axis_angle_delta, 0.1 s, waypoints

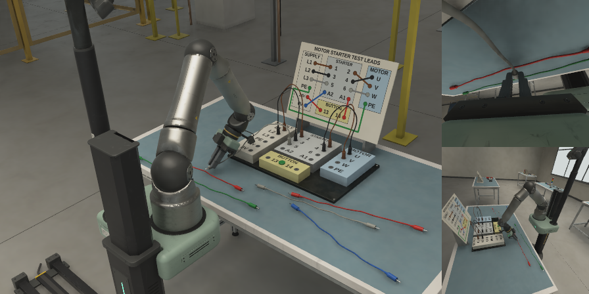R 398 225 879, -59 22 -78, -36 -93 1, 12. Base. Camera -709 -1002 1888, 60 63 -49, 70 -71 -7

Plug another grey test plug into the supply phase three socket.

position: 0.3 0.0 3.9; rotation: -0.33 -0.93 -0.18 7.1; gripper: 0.0
base: 0.0 0.0 0.0
